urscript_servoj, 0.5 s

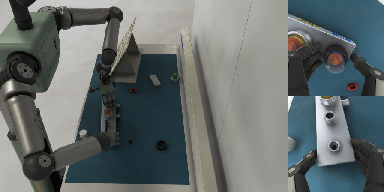R joints 40 60 -80 113 -36 3 122, 360 -104 932, -2 71 -70, 100 3 1, 76, tips 0 -49 145, 23 40 146, 0 45 146, -23 46 146. L joints 81 34 -113 127 -72 -22 116, 330 143 962, -1 1 -100, -42 91 1, 66, tips 0 42 145, 23 -41 146, 0 -41 147, -23 -41 147. Torso joints 907. Base. Camera 583 -1103 2095, -3 75 -66, 100 2 -1
servoj([0.6918, 1.0553, -1.3968, 1.9658, -0.6366, 0.0491, 2.1305]) # right
rq_move(101) # right
set_thumb([0.000, -0.049, 0.145]) # right
set_index([0.023, 0.040, 0.146]) # right
set_middle([0.000, 0.045, 0.146]) # right
set_ring([-0.023, 0.046, 0.146]) # right
servoj([1.4076, 0.5926, -1.9645, 2.2189, -1.2648, -0.3920, 2.0269]) # left
rq_move(122) # left
set_thumb([0.000, 0.042, 0.145]) # left
set_index([0.023, -0.041, 0.146]) # left
set_middle([0.000, -0.041, 0.147]) # left
set_ring([-0.023, -0.041, 0.147]) # left
set_torso([0.907])
set_base([0.000, 0.000, 0.0000])

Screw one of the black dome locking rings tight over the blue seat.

servoj([0.6919, 1.0542, -1.3966, 1.9646, -0.6375, 0.0500, 2.1335]) # right
rq_move(131) # right
set_thumb([0.000, -0.043, 0.145]) # right
set_index([0.023, 0.039, 0.146]) # right
set_middle([0.000, 0.040, 0.146]) # right
set_ring([-0.023, 0.041, 0.146]) # right
servoj([1.4072, 0.5936, -1.9635, 2.2154, -1.2631, -0.3887, 2.0202]) # left
rq_move(160) # left
set_thumb([0.000, 0.032, 0.145]) # left
set_index([0.023, -0.030, 0.146]) # left
set_middle([0.000, -0.031, 0.147]) # left
set_ring([-0.023, -0.031, 0.147]) # left
